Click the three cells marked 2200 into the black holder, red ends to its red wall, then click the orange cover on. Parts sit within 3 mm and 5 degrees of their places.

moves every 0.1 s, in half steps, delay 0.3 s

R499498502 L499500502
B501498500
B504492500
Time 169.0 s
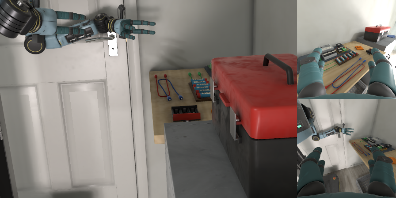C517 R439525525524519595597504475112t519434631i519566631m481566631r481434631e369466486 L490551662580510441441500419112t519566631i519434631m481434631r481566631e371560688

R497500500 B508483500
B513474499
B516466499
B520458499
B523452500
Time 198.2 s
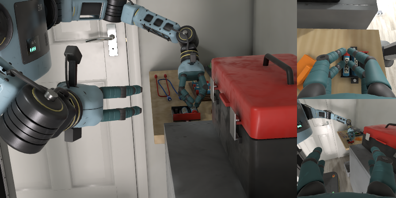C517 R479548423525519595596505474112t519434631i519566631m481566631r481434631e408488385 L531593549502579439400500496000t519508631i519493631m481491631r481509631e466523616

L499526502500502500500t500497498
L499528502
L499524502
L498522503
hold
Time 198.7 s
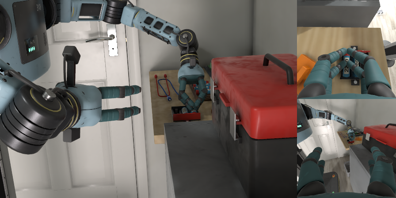C517 R478548422525519595596505474112t519434631i519566631m481566631r481434631e408488385 L532596549502579439400500496000t519507631i519494631m481492631r481509631e467525615

hold
hold
L498508506
L498494509499498502500t500498499i500504498
L500474523499494502500t500502499i500500498m500501499r500498499
L503456540500486500500t500508500i500491500m500494500r500506500
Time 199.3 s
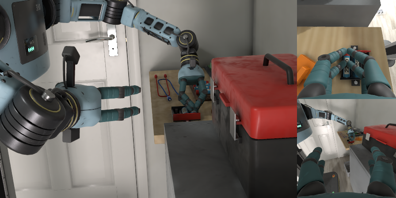C517 R478548422525519595596504474112t519434631i519566631m481566631r481434631e408488385 L531596549502579439400500497000t519507631i519494631m481492631r481509630e467525615

L504450555500474497500t500512500i500486500m500487500r500511500
L504454565501462498500t500511501i500486501m500488501r500512501
L506466569500456500500i500492501r500508501
L508472573502452501500t500502500i500496500
L511480576502452501500
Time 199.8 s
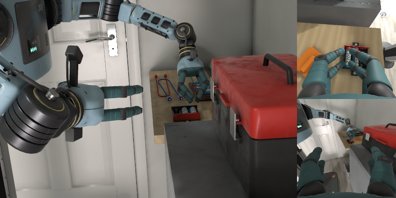C517 R479548423525519595596505474112t519434631i519566631m481566631r481434631e408488385 L533589558511579440401501483017t519518631i519484631m481484631r481516631e460521621

L510484577502452501500
L508490579500452500500
L508492579500452500500
L510494580502452501500
L510496580502452501500
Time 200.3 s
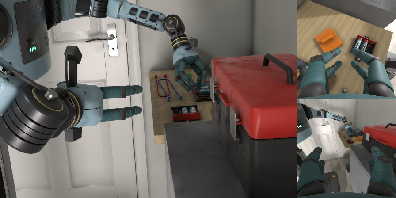C517 R479548423525519595596505474112t519434631i519566631m481566631r481434631e408488385 L535584574531580448414500449023t519519631i519480631m481481631r481520631e449519627

L510500580502452501500
L510502577502452501500
L511502578502452501500
L510504580503452500500
L510506580503452500500
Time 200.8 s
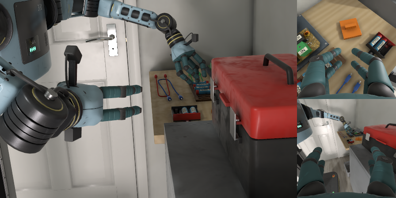C517 R479548423525519595596505474112t519434631i519566631m481566631r481434631e408488385 L538584592546581463438499422023t519519631i519480631m481481631r481520631e441519630

L510508580502452501500
L511510578502452501500
L512512577502452501500
L513516572502452501500
L512518564502454501500
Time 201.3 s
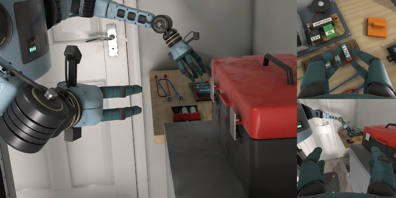C517 R479548423525519595596505474112t519434631i519566631m481566631r481434631e408488385 L541586610555581482469500405023t519519631i519480631m481481631r481520631e437519631

L510518547500462500500
L508516529500472500500
L505510514500484500500
hold
hold
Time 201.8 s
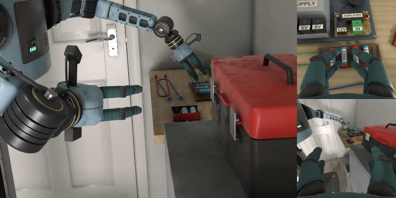C517 R479548423525519595596505474112t519434631i519566631m481566631r481434631e408488385 L543589622557582500500500400023t519519631i519480631m481481631r481520631e439520631

hold
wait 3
L497500498
hold
hold
L497498500
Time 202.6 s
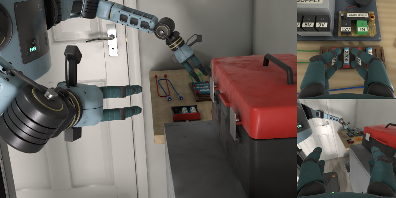C517 R479548423525519595596505474112t519434631i519566631m481566631r481434631e408488385 L544590623557582502503500400023t519519631i519480631m481481631r481520631e440520630

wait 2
L510514500
L522530501
L526538502
L523534502501498498500
L513524502501498498500
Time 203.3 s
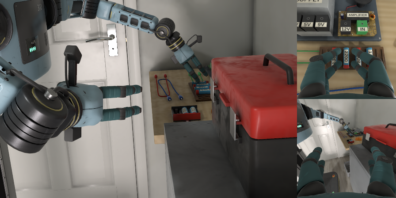C517 R479548423525519595596505474112t519434631i519566631m481566631r481434631e408488385 L545592623557582501503500400023t519519631i519480631m481481631r481520631e442521630

L504516501t500496500i500505500m500505500r500495500
L500508500
L497506500t500496500i500505500m500505500r500495500
Lt500496500i500505500m500505500r500494500
Lt500496500i500505500m500501500r500499500
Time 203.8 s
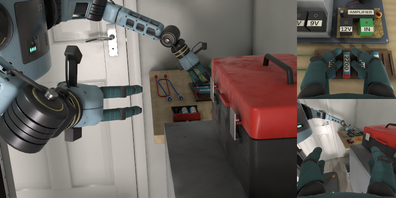C517 R479548423525519595596505474112t519434631i519566631m481566631r481434631e408488385 L549598623558582502504500400018t519517631i519483631m481483631r481517631e447522628

Lt500496500i500505500
Lt500496500i500505500m500500499r500500499
Lt500496500i500505500
Lt500496501i500505500
Lt500496500i500505500
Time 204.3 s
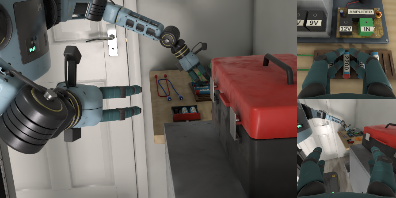C517 R479548423525519595596505474112t519434631i519566631m481566631r481434631e408488385 L548598623558582502504500400006t519511631i519489631m481485631r481516632e447522628

Lt500495500i500504500
Lt500497498i500505497m500506498r500494498
Lt500490494i500516491m500517493r500483493
Lt500498498i500506497m500507498r500493498
Lt500499499i500503498m500504499r500496499
Lm500503499r500496499
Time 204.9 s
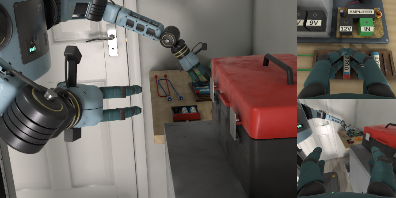C517 R479548423525519595596505474112t519434631i519566631m481566631r481434631e408488385 L549598623558582502504500400000t519506631i519495631m481486630r481516631e447522628

hold
Li500503499
L497496500500496500500
L496486499500490500500
L492468487499478502500
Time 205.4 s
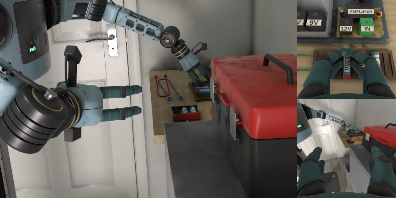C517 R479548423525519595596505474112t519434631i519566631m481566631r481434631e408488385 L548598623558582502504500400000t519507630i519494630m481485631r481516631e447522628

L486446469499466502500
L478440449502458501500
L471444436502454501500
L470456427501452498500
L466466422500450500500
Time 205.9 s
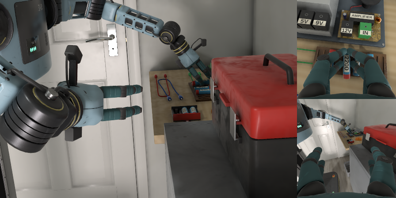C517 R479548423525519595596505474112t519434631i519566631m481566631r481434631e408488385 L546591619556582512521500402000t519507630i519494631m481485631r481516631e445521629

L464476418500450500500
L464480415500450500500
L462488414500452500500e562494467
L462492414500452500500
L462494414502452501500
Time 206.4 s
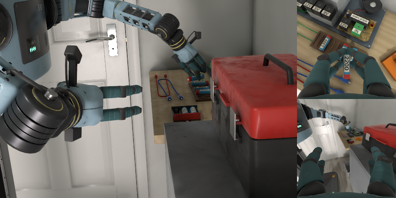C517 R479548423525519595596505474112t519434631i519566631m481566631r481434631e408488385 L540584603548582531555500416000t519507630i519494631m481485631r481516631e451520626

L460498413500452503500
L460502413500452503500
L460504413499450502500
L460508413499450502500
L460510413499450502500
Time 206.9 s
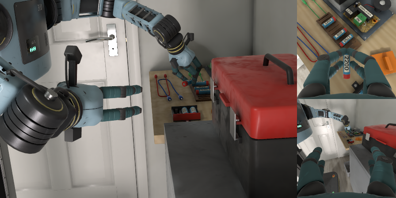C517 R479548423525519595596505474112t519434631i519566631m481566631r481434631e408488385 L532583585534582546581500441000t519507630i519494631m481485631r481516631e465520617

L459516414499452502500
L461520416500452500500e554512415
L463526422500452500500e548498416
L467530430500452500500e544488415
L472532447500458500500e530492433
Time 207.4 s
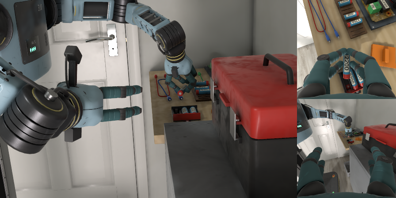C517 R479548423525519595596505474112t519434631i519566631m481566631r481434631e408488385 L523586566515582555597500474000t519507630i519494631m481485631r481516631e478524601

L482528467500468500500e520498450
L491520486499480502500e509498474
hold
hold
L499500502498500499500
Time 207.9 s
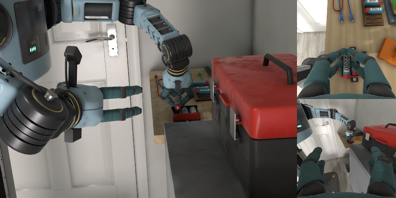C517 R479548422525519595596505474112t519434631i519566631m481566631r481434631e408488385 L518592555498582558600500502000t519507630i519494631m481485631r481516631e485523587

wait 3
L496498502
hold
hold
L498502503
L496506505500498500500
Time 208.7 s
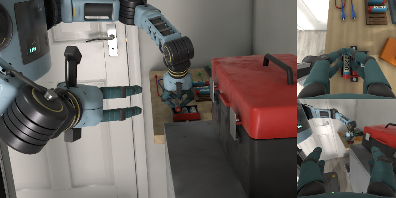C517 R479548422525519595596505474112t519434631i519566631m481566631r481434631e408488385 L518592555498582557600500504000t519507630i519494631m481485631r481516631e485522587

L496512505
L498516503
L499514502
L499512502
L499508502t500502500i500499499m500502499r500497499
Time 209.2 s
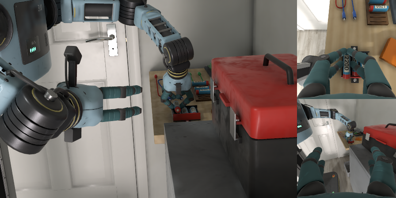C517 R479548422525519595596505474112t519434631i519566631m481566631r481434631e408488385 L518594555497582557600500505000t519507630i519494631m481485631r481516631e485523587

Lt500508501i500492500m500498500r500501500
L498502503t500511501i500487501m500496501r500503501
Lt500510501i500488501m500496501r500504501
Lt500506500m500497500r500505501
Lr500505501
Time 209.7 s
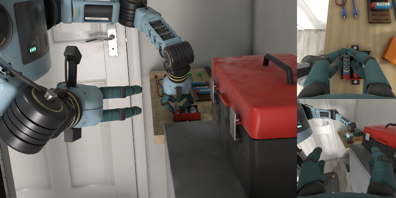C517 R479548422525519595596505474112t519434631i519566631m481566631r481434631e408488385 L518596555497582557600500505004t519511631i519491630m481483631r481516630e485524587

Lr500506501
hold
L500494503r500507501
L502486501501500498500t500495500i500505500m500505500r500504501
L502480501r500502501
